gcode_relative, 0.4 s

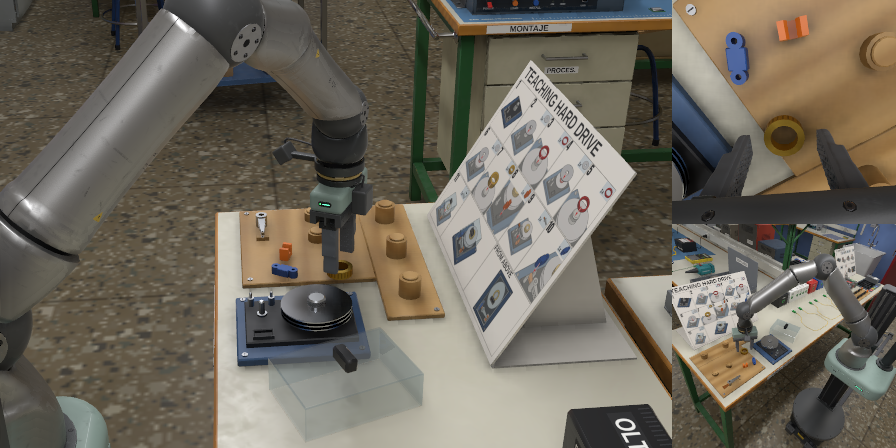R 426 -406 32, 0 0 -100, 89 -45 0, 56. Camera -778 -271 712, 88 -10 -46, -11 -99 0

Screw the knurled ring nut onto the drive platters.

G91 G1 X-0.2 Y-0.1 Z-15.3
